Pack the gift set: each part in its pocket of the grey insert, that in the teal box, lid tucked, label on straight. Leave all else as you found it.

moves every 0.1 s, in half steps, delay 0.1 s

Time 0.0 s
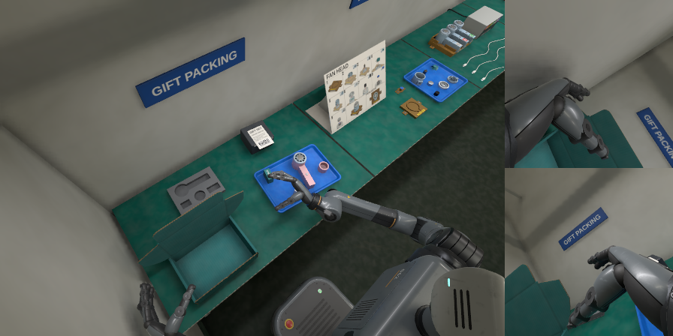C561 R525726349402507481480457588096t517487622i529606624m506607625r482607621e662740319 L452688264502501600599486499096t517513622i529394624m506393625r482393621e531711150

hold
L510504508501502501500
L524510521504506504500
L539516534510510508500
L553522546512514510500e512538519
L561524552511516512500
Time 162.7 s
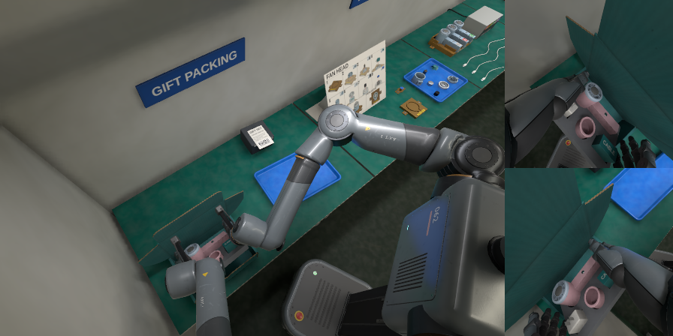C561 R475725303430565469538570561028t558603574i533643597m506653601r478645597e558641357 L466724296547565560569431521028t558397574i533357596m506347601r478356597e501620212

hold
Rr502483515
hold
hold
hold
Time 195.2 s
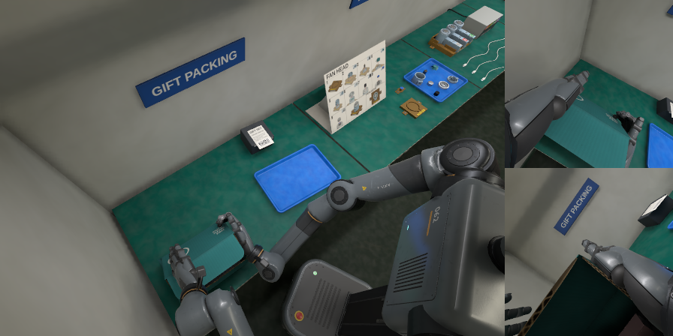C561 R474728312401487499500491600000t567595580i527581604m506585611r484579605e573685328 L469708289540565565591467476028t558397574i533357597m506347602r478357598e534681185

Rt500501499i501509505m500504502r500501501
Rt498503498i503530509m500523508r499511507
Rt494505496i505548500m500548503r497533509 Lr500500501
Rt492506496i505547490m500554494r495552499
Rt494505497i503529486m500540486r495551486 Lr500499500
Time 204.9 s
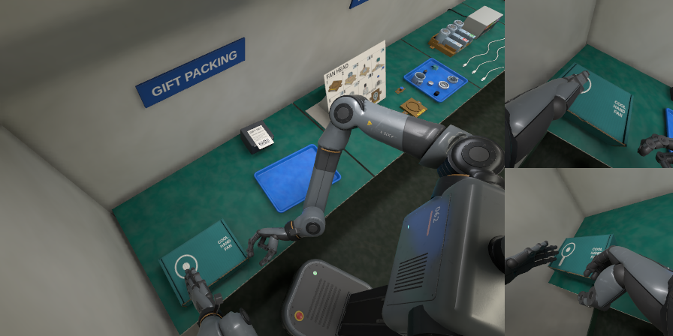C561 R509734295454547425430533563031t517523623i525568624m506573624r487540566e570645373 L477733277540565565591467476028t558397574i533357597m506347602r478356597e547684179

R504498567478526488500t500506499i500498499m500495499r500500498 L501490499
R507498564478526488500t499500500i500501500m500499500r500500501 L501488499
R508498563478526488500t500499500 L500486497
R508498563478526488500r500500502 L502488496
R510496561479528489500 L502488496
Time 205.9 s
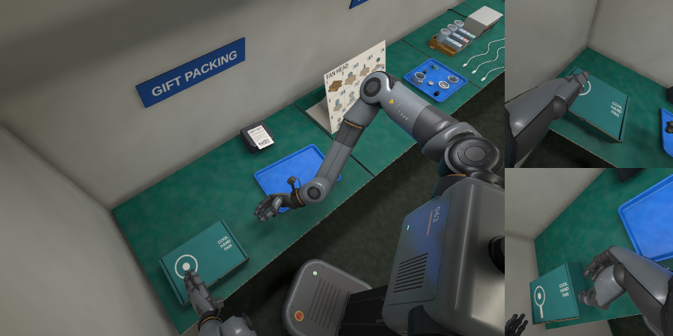C561 R513732329429533438474570566028t517524623i525569624m506569624r487541567e594641390 L478727275540565565591467476028t558397574i533357597m506347602r478356597e548682176

R516494553478526488500 L506492489
R517496555478528488500 L506492489
R519498556478528490500 L506494489
R519498556478528490500 L506494489
R520498558478528490500 L506492492500502500500
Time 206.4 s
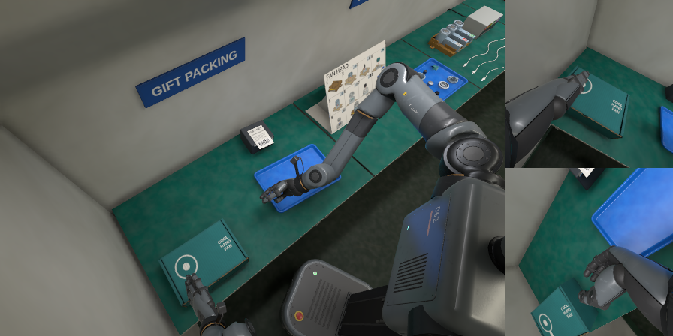C561 R517731346417529453501586551028t517524623i526569624m506569624r487541567e605637394 L480724272540566564591468475028t558397574i533357597m506347602r478356597e550680173

R520500560479528492500 L506490492
R520502560479526492500 L506492492
R521504562479528492500 L506492492499500499500
R522506563479528495500 L505492493
R522506563479528495500 L505494493
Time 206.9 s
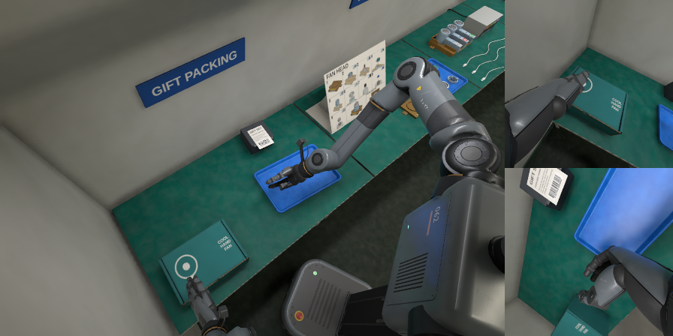C561 R522731361409528468517593532028t517524623i525569624m506569624r487541567e617634396 L481722270541566563591467475028t558397574i533357597m506347602r478356597e551678171

R524508565479530495500 L506494495501500499500
R524510568480530496500 L506494495
R525512569480530496500 L505496493
R525514569480530499500 L505496493
R524516568482530501500 L505496493
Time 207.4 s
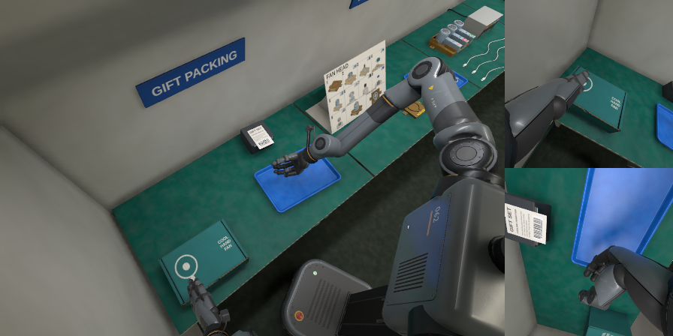C561 R529734382404528492527596504028t517524623i525569624m506569624r487541567e627635396 L483721268541565564591467475028t558397574i533357597m506347602r478356597e552677169

R525518569483532499500 L506498495501498499500
R524520570482532501500 L504498496
R521524570480532499500 L503498494
R516528572480530499500 L503498494
R508534571483530499500 L502500496
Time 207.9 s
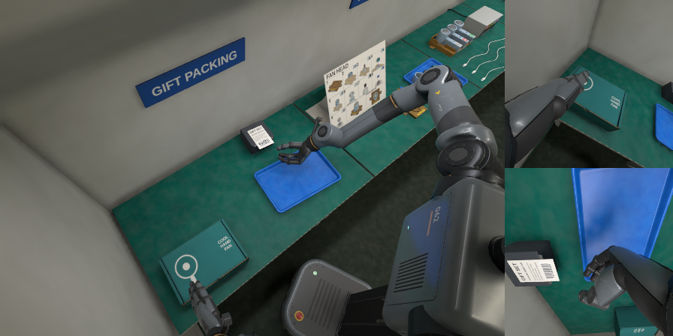C561 R535740402405529515525594478028t517524623i526569624m506569624r487541567e636640394 L484720266541565564591467475028t558397574i533357597m506347602r478356597e554676168

R502540568486528499500 L502500496501498501500
R489540548490518501500 L503500497
R483532529496510501500 L503498497
R490518512
R494504503
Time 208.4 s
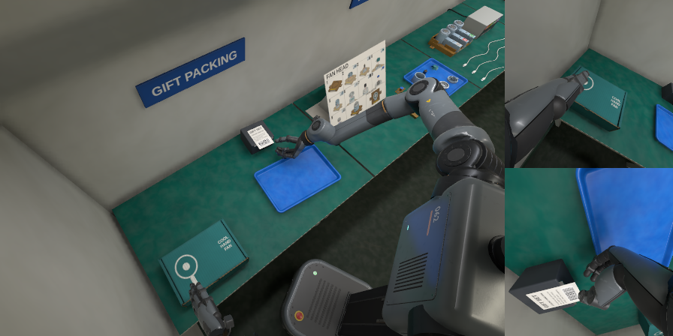C561 R534749416409531528520592465028t517524623i526569624m506569624r487541567e633650393 L484720265540564565591467476028t558397574i533357597m506347602r478356597e555675167

hold
hold
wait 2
R503500500
hold
hold
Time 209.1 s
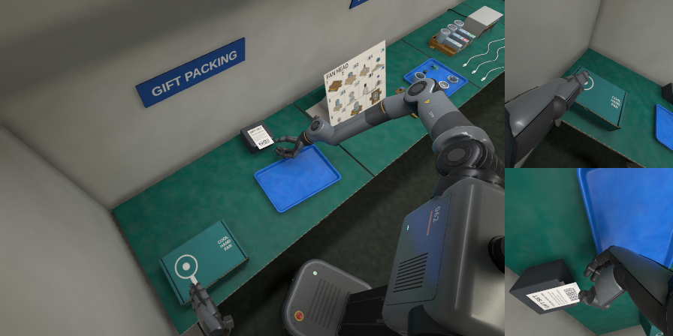C561 R533750417409531529520592465028t517524623i526569624m506569624r487541567e632651393 L484720265540564565591467476028t558397574i533357597m506347602r478356597e555675167

R499500501
R484502506
R470504508
R464506508
R466506510
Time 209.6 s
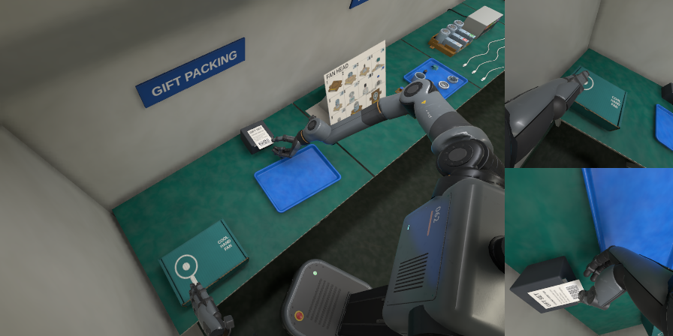C561 R529750418409530529520592465028t517524623i526569624m506569624r487541567e629652393 L485720265540564565591467476028t558397574i533357597m506347602r478356597e555675167

R470504511499500499500
R476502509
R486500505500500500500
hold
hold
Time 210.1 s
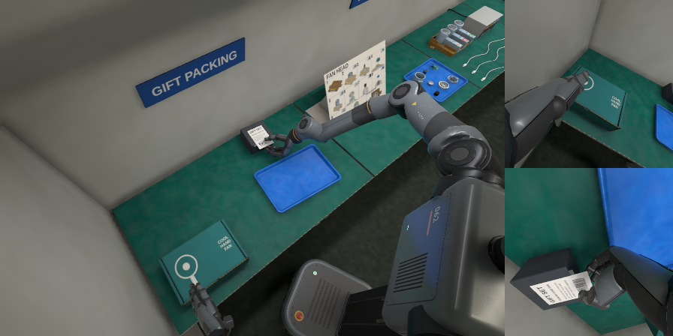C561 R523751420409531528520591465028t517524623i526569624m506569624r487541567e621653393 L484720265540564565591467476028t558397574i533357597m506347602r478356597e555675167

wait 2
Rt500502500i500498500m500497500
Rt500504500i500496500m500495500
Rt500504500i500496500
Rt500504500i500496500m500495500
R500500500t500503500i500496500m500495500
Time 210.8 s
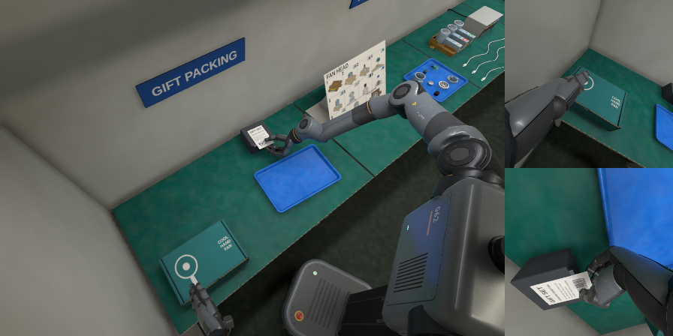C561 R523751420409531528520591465020t517528623i525565624m506565624r487541567e621653393 L484720265540564565591467476028t558397574i533357597m506347602r478356597e555675167

Rt500503500i500496500m500495500
Rt500503500i500495500m500495500
Rt500503500i500495500m500495500
Rt500503500i500495500m500495500
Rt500504500i500495500m500495500
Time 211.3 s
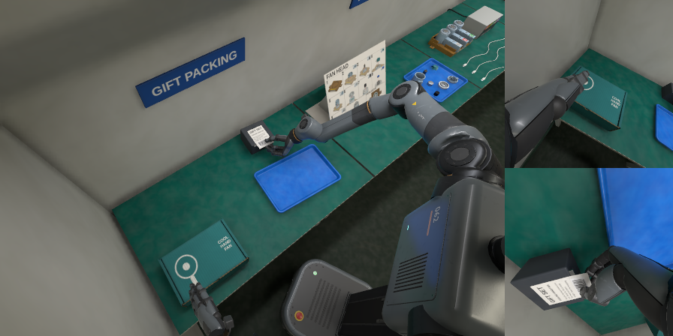C561 R523751420409531528520591465010t517532623i525559625m506558625r487541567e621653393 L484720265540564565591467476028t558397574i533357597m506347602r478356597e555675167

Ri500495500m500495500
Rt500504500i500495500
Rt500504500
Rt500501499i500499499m500499499
Rt500505498i500498499m500497498r500500498
